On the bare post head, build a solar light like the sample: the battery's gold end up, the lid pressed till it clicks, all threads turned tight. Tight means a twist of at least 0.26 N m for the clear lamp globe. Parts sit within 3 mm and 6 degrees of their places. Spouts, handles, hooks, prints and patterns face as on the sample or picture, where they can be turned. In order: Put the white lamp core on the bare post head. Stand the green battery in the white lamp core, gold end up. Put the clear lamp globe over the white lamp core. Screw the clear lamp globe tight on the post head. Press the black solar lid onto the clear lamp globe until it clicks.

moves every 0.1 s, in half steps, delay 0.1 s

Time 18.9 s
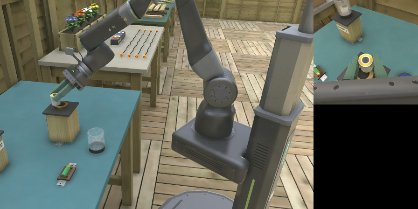C528 R415614469431557455446500584028e513506484

R498506502
R498504504
hold
R500506504
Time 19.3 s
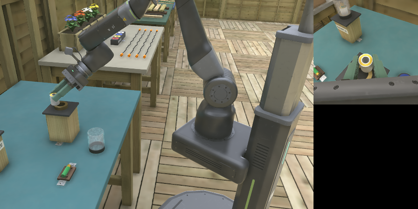C528 R414614470431557455446500584028e512506484

R502504504
R503504506
R505506506
hold
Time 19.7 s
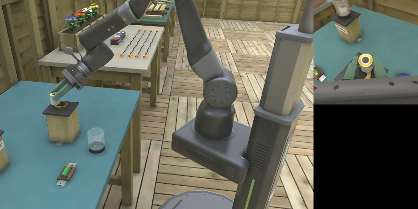C528 R414614470431557455446500584028e512506485

R506504501
R506504501
hold
R506506501
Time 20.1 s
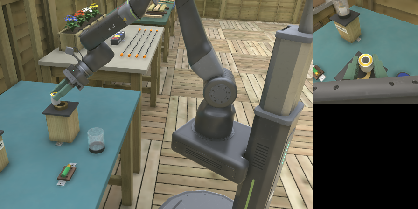C528 R415614471431557455446500584028e513506485

hold
R506504499
R508504499
hold
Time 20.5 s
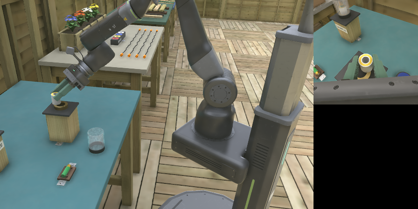C528 R415614471431557455446500584028e513506485

R506506497
R504506496
hold
R506506495
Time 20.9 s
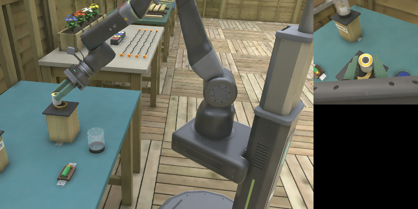C528 R416614471431556455446500584028e513506485

R505506493
R503506494
R501504494
R502506496
